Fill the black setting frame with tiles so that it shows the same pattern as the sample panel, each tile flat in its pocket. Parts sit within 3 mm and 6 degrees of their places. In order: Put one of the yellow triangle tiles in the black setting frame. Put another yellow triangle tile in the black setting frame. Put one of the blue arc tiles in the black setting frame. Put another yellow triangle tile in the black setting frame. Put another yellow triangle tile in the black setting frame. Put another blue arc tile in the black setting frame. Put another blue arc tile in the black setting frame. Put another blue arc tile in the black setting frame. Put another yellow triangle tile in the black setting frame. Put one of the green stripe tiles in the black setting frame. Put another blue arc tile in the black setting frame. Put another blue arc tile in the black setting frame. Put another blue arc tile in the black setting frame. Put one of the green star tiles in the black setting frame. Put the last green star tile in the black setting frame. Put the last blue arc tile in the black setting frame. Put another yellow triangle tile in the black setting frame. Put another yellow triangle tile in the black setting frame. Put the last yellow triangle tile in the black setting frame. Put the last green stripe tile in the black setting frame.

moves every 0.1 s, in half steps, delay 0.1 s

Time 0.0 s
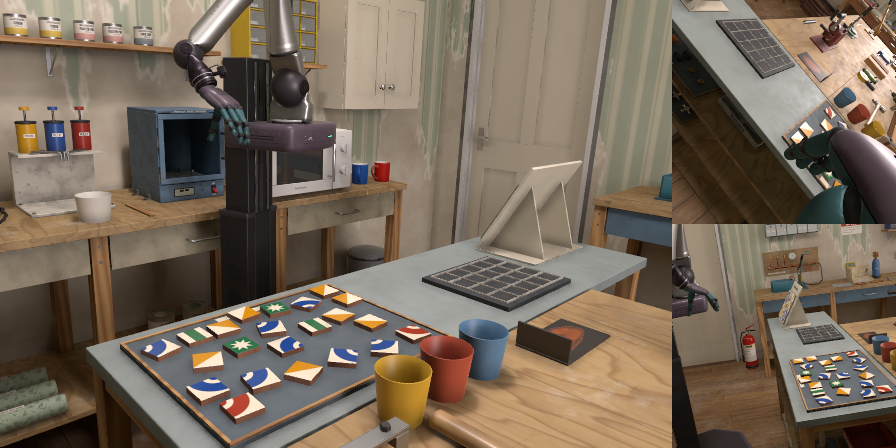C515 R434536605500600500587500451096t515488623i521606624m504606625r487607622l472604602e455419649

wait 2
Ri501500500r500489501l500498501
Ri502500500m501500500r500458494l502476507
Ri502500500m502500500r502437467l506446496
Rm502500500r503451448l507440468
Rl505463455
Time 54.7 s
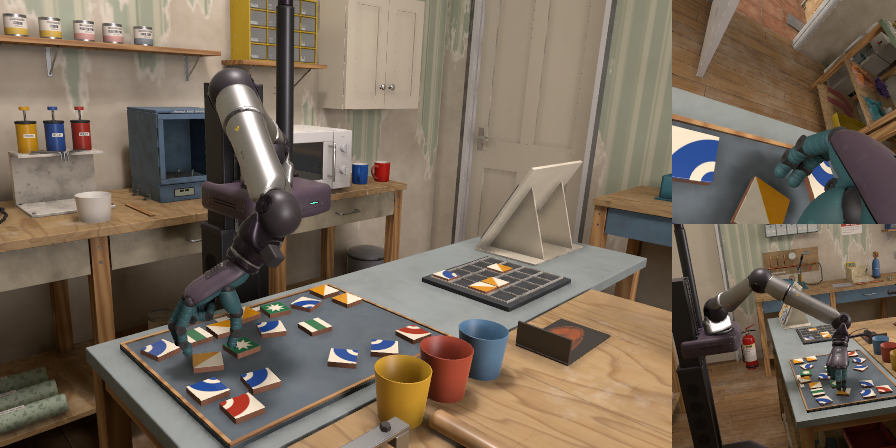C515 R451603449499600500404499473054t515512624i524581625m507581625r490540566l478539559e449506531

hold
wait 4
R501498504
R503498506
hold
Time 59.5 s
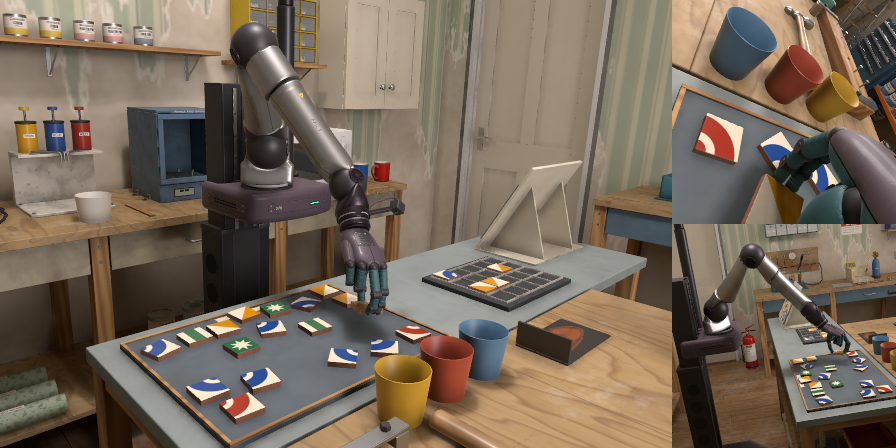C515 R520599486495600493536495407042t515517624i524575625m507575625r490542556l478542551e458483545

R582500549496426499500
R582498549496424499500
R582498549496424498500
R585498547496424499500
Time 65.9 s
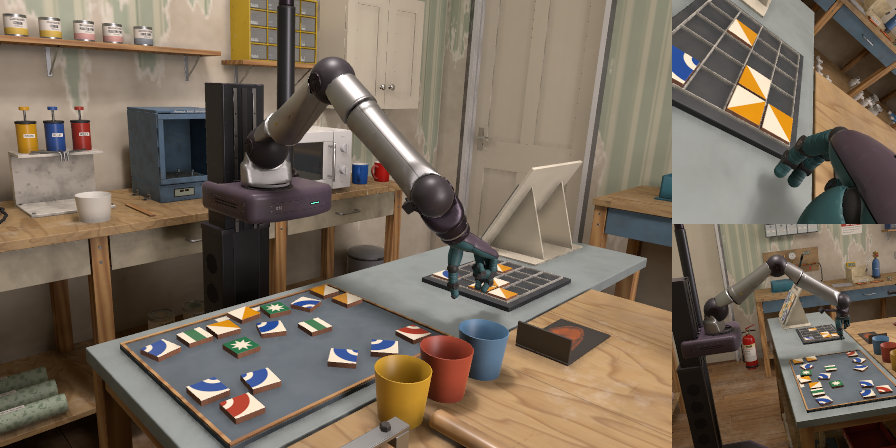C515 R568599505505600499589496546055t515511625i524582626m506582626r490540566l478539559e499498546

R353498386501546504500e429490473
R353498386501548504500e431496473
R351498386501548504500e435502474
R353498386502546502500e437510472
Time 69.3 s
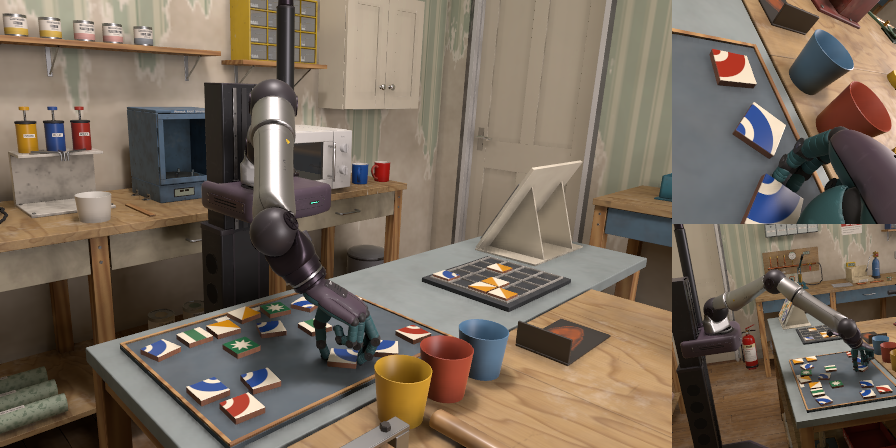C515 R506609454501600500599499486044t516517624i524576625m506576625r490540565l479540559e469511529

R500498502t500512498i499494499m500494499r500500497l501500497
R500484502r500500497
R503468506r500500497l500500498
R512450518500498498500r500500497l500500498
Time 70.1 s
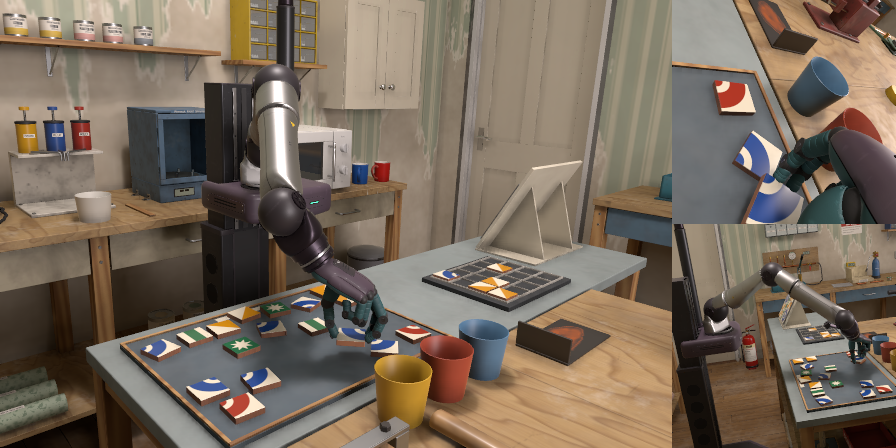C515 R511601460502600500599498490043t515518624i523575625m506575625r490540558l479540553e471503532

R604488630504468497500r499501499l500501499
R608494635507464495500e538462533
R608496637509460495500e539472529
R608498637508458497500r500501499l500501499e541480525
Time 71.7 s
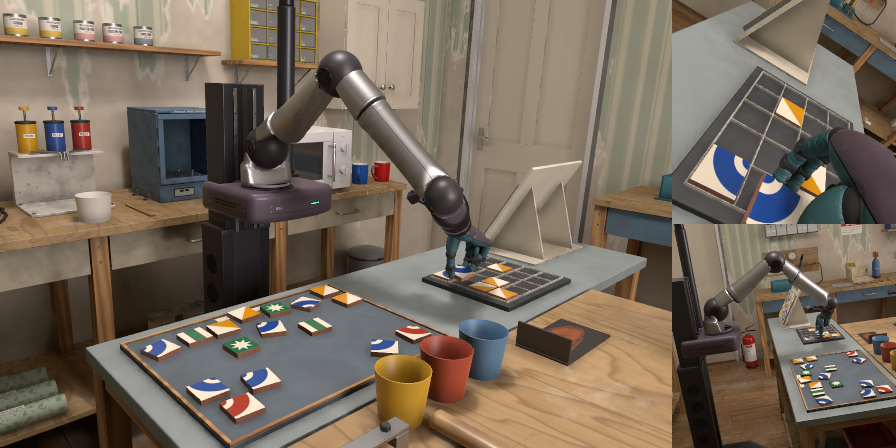C515 R577600543499598518577489562043t515518624i523575625m506575625r490542556l478542551e503495551

hold
hold
hold
hold
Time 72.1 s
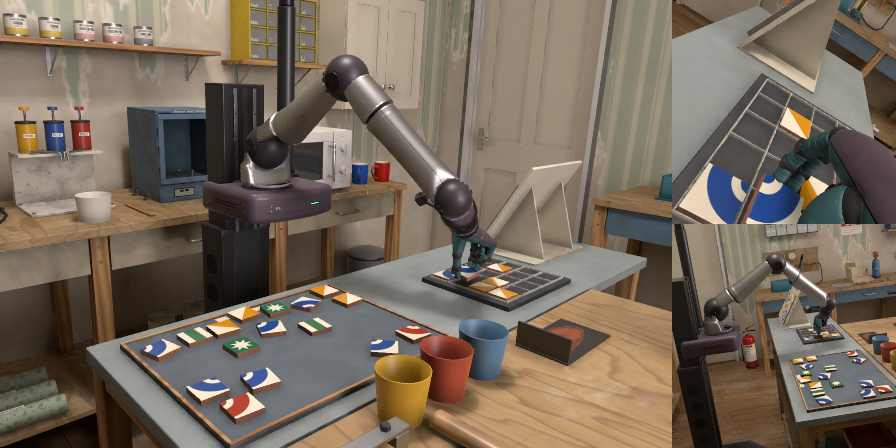C515 R580602547498598518576489564043t515518624i523575625m506575625r490542556l478542551e506497553

hold
hold
R496498499
R494498497
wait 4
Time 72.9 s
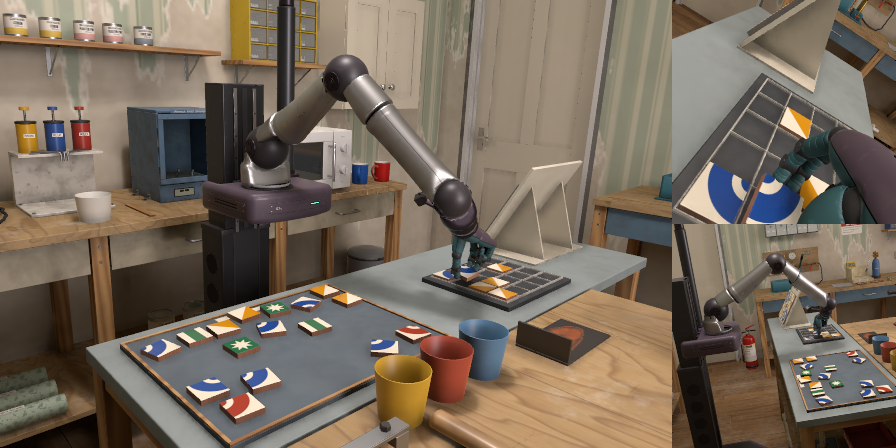C515 R580602547499598518576489564043t515518624i523575625m506575625r490542556l478542551e506497553

R498510502498500498500
R496518501499500496500
R496522501
R496518499
R498512498
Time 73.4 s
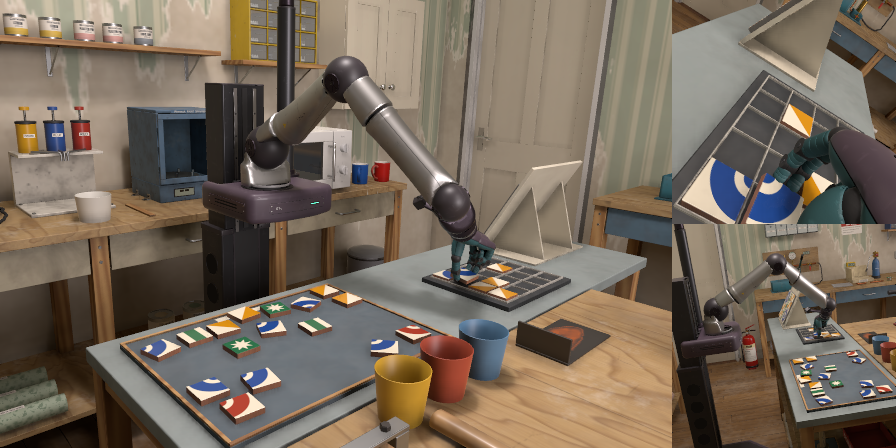C515 R580604547500598518576489564043t515518624i523575625m506575625r490542556l478542551e506498552

R499508496498500498500
R498504500486500498500
R498504504476500497500t501509499i500496500m499496499r500501500
R497500506476500497500t500503500i500499500m500498500
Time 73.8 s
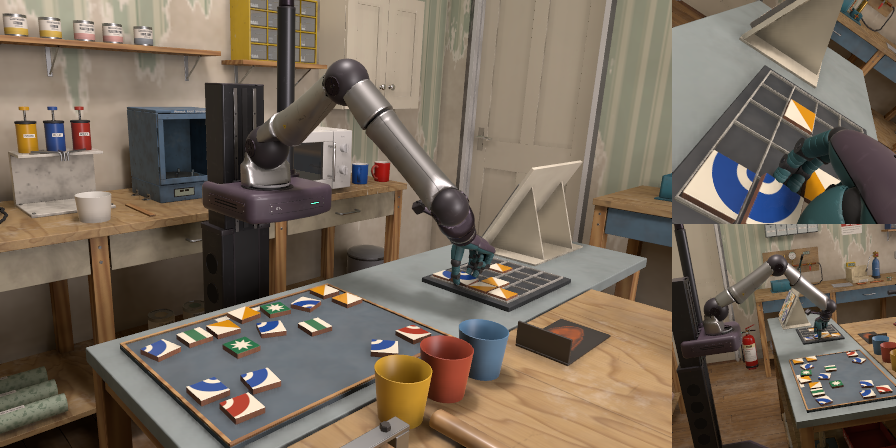C515 R580606546501599516576489564043t515518624i523575625m506576625r490542556l478542551e506498552

Rt500499500i500501500m500501500r500499500
Rt500497500i500503500m500503500r500499500
Rt500495500i500505500m500505500
Rt500496500
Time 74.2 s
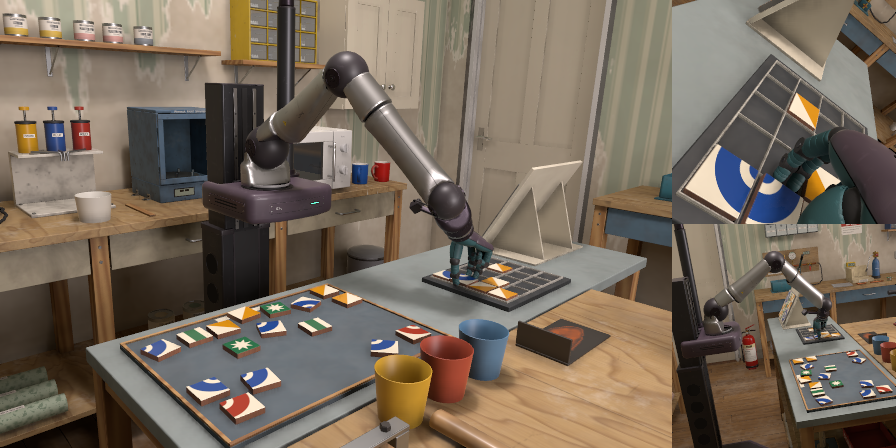C515 R580607546502600506576494565046t515516624i524577625m506577625r490542556l478542551e506495554

Rm500503500r500498502l500499501
Rr500499506l501497503
Ri500501500r500499505l501498506
Rl500499504
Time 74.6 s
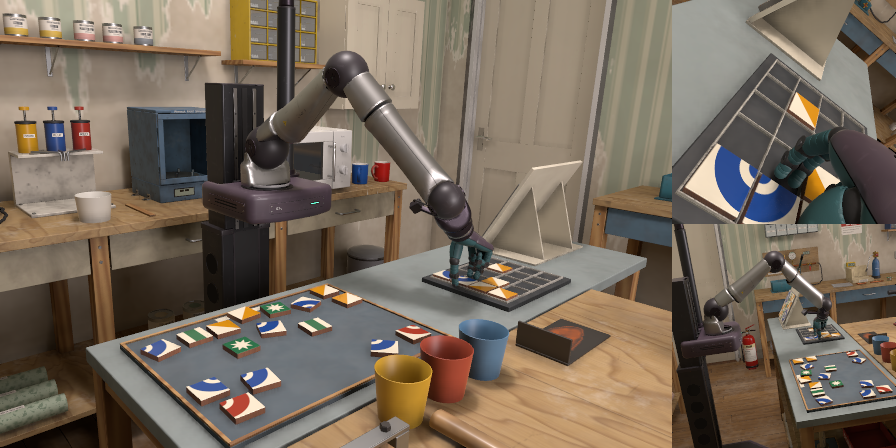C515 R580607546502600506576495565054t515512624i524581625m506581625r490540559l478541552e506495555

Rr500500502l500500502
Rr500500502l500500502
Rr500500502
Rr500500502
Rr500500502l500500502
R498496502r500500502
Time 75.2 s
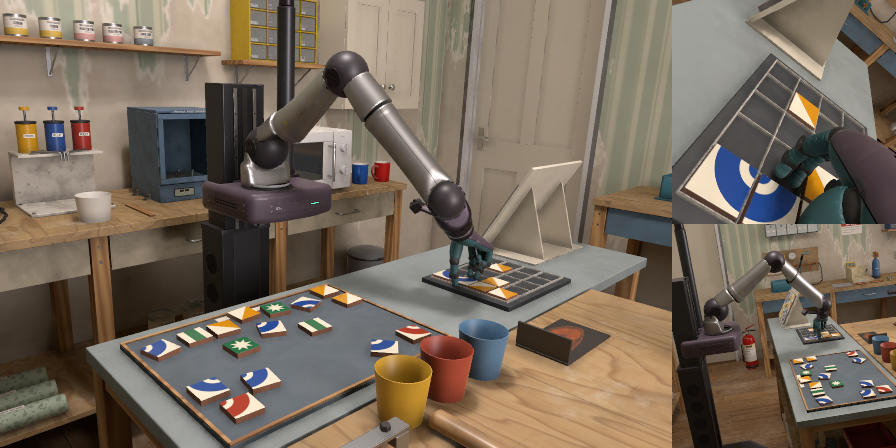C515 R580607546502600506576495565055t515512624i524582625m506582625r490540564l478540558e506495555

R496482501l501500501
R493468495500504500500l501499501
R476456469500516500500e471468502
R455456440498532500500e454462496
R440466416498550502500e442460493
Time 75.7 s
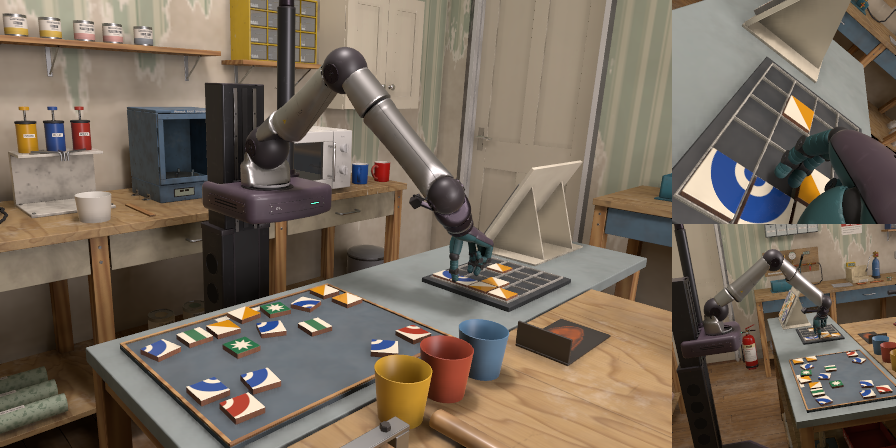C515 R579603545502600506577495564055t515512624i524582625m506582625r490540566l479539560e505492555

R431480407498562502500
R431490407498570502500
R435496409498574500500
R438498415498574500500
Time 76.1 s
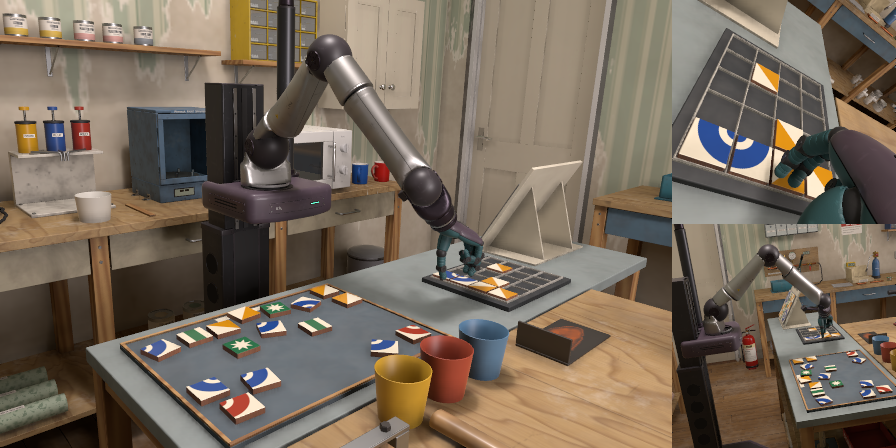C515 R570599532503600504592496538055t515512624i524582625m506582625r490540566l479539560e496486554

R440498418498574502500
R443500422500574502500e466480500
R445498424500574502500
R447500429500576502500
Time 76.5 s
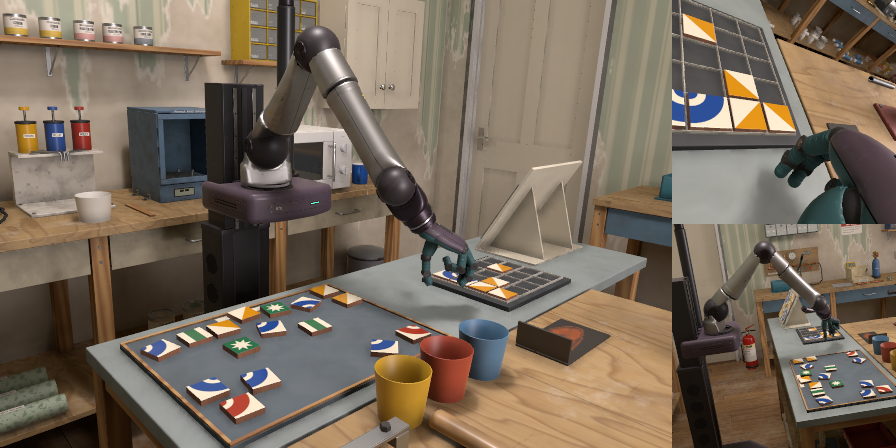C515 R561599518504600502600496499055t515512624i524582625m506582625r490540566l479539560e490482554

R449498429498574502500
R448498431498574502500
R448498431498574502500
R450498431500574502500
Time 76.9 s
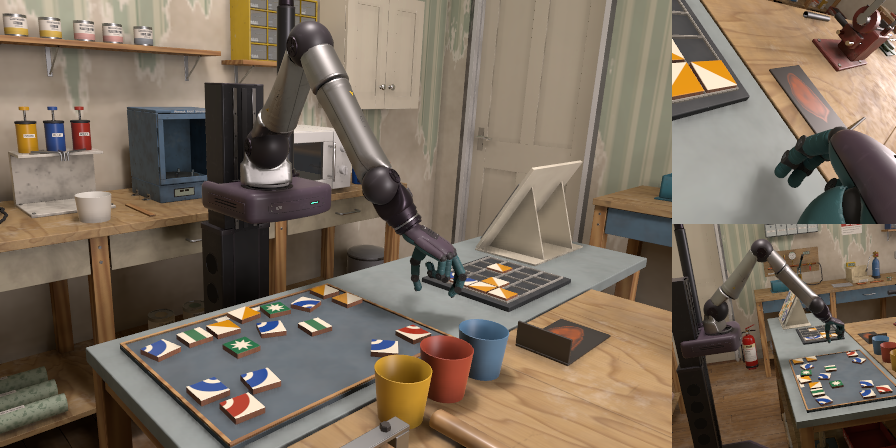C515 R553599507503600501591497460055t515512624i524582625m506582625r490540566l479539560e486480555

R448498431500574502500
R448500431499574504500e568502539
R447502429499574504500
R447500425500574502500
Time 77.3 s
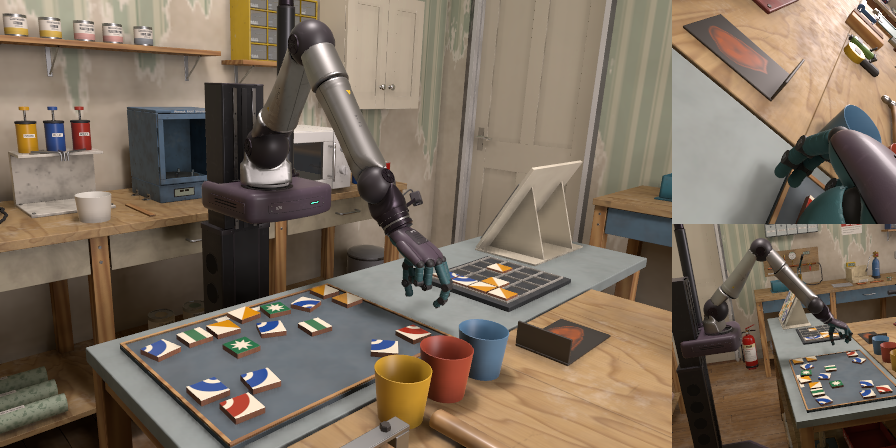C515 R545599495502600500568498427055t515512624i524582625m506582625r490540566l479539560e489479557

R448496421498574502500e673564595
R444492414498574502500e674596591
R445490412498572502500e656620574
R451490423498560504500e619616549
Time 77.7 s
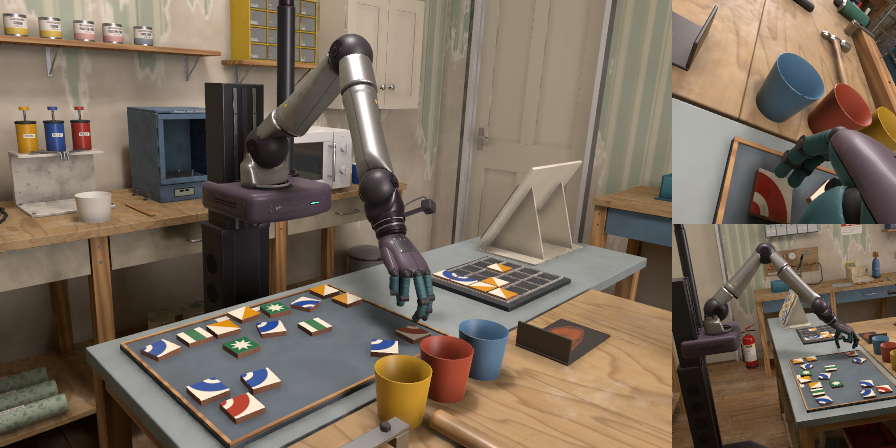C515 R537600483501600500534500406055t515512624i524582625m506582625r490540566l479539560e512487569

R460494438498546504500e583602527
R466500451498536502500e559590512
R465508455498530502500e550594504
R463512457500530500500e564646516
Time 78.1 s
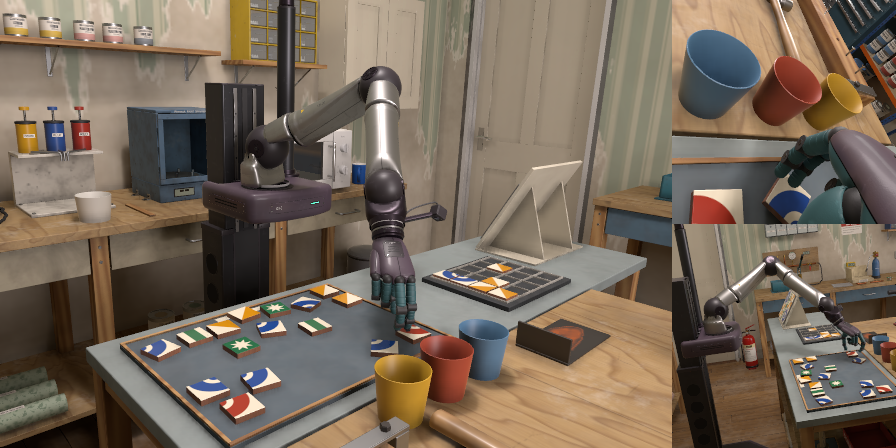C515 R530600472500600500506500400055t515512624i524582625m506582625r490540566l479539560e528503575

R467512461500524500500e570706523
R485508476e557698529
Re531636522
hold
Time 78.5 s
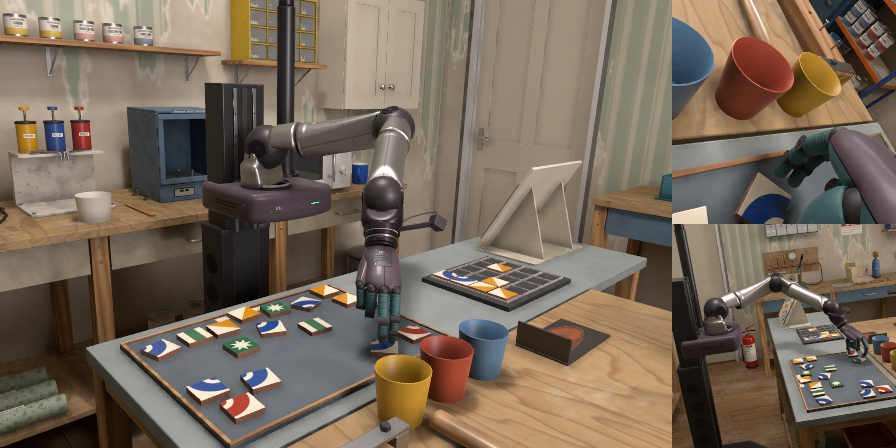C515 R525602466499600500491500400055t515512624i524582625m506582625r490540566l479539560e538528578

hold
hold
hold
hold
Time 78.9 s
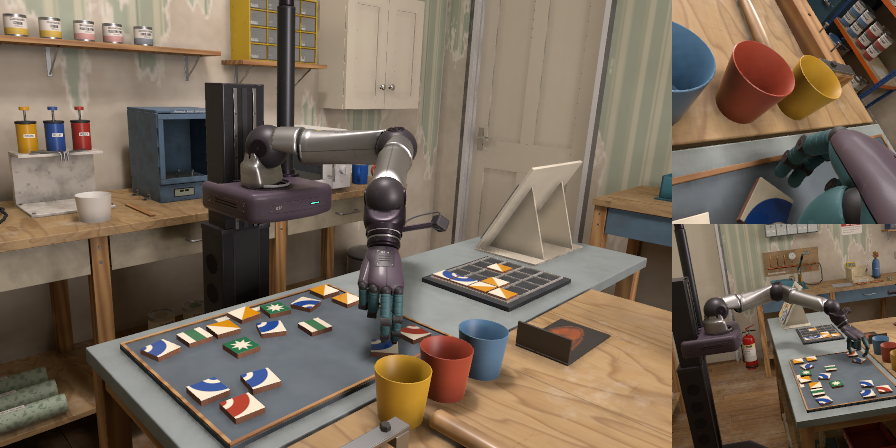C515 R526602465500600499491499400055t515512624i524582625m506582625r490540566l479539560e539536580

R496500499
R496500498
hold
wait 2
R494496499
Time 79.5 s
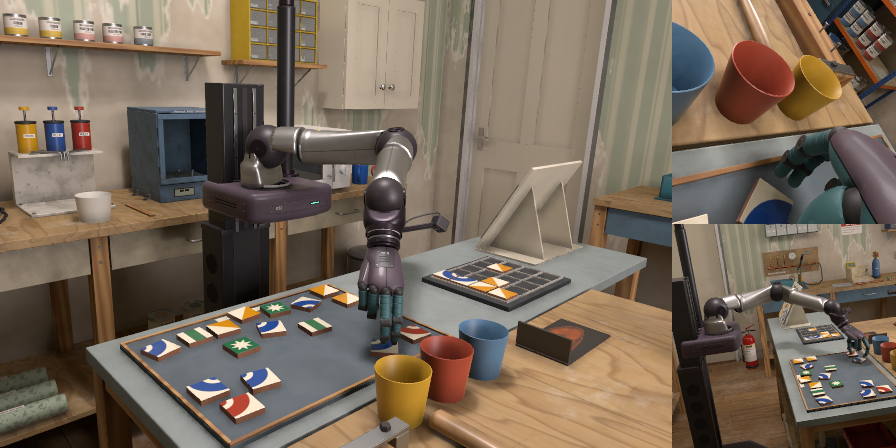C515 R526602465500600499491499400055t515512624i524582625m506582625r490540566l479539560e539536579

R494494499
hold
hold
R498498502
hold
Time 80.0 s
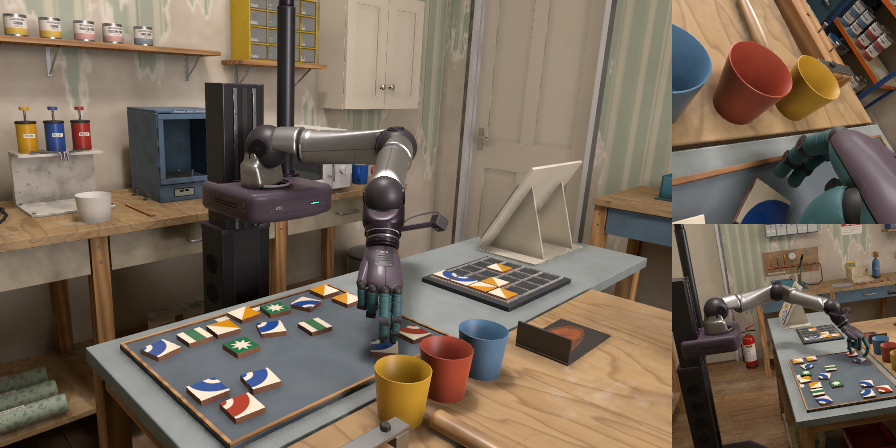C515 R525601465500600499491499400055t515512624i524582625m506582625r490540566l479539560e539536579

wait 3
R496500499e500516498
Re500514498
hold
hold
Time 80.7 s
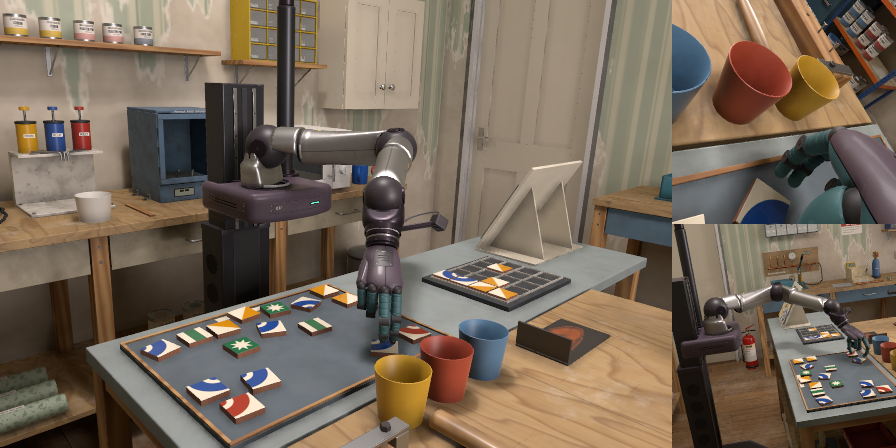C515 R525601465500600499491499400055t515512624i524582625m506582625r490540566l479539560e539537579

hold
hold
R498496500498502500500e498486498
Re498478500
hold
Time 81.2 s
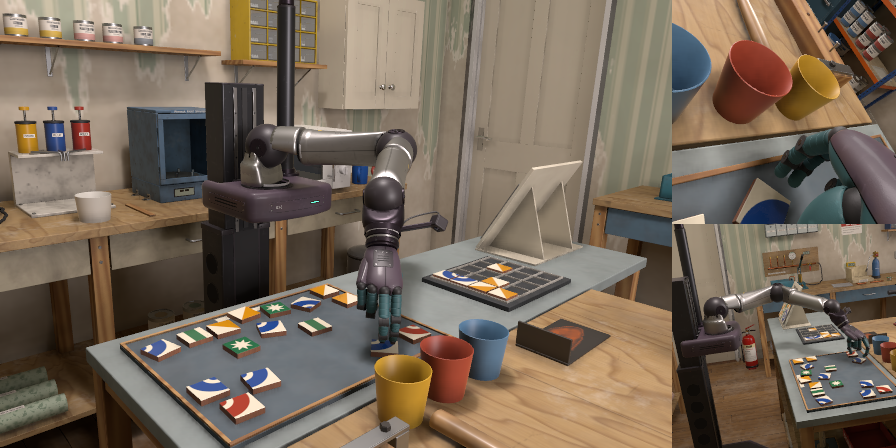C515 R525602465500600499491499400055t515512624i524582625m506582625r490540566l479539560e539537579

hold
hold
hold
Re500510498
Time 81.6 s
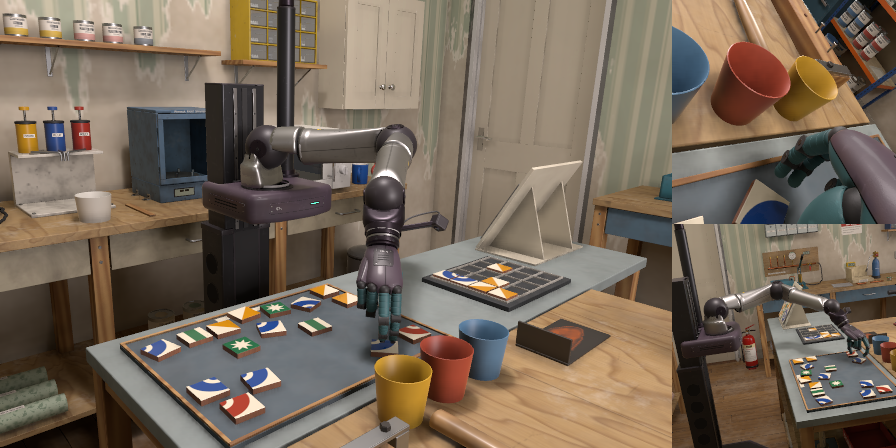C515 R525601465500600499491499400055t515512624i524582625m506582625r490540566l479539560e539535579

Re502522500
hold
hold
R498500500500500498500
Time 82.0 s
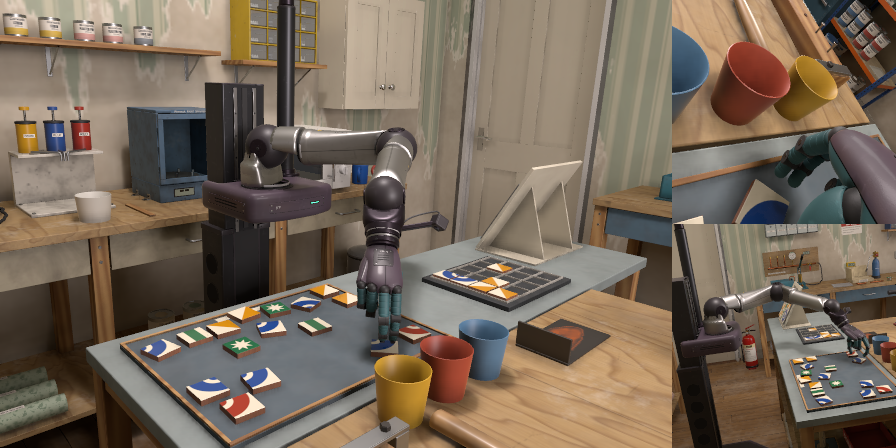C515 R525601465500600499491499400055t515512624i524582625m506582625r490540566l479539560e539537579

hold
hold
hold
R498488502500492500500
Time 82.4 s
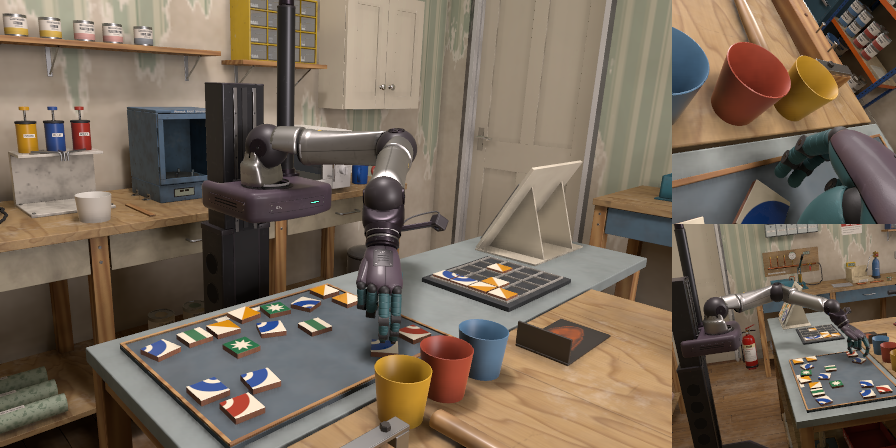C515 R525601465500600499491499400055t515512624i524582625m506582625r490540566l479539560e539537579

R498480500500482500500
R496480499500464500500
R494488497500448500500e483458472
R494494497500434500500e477462459
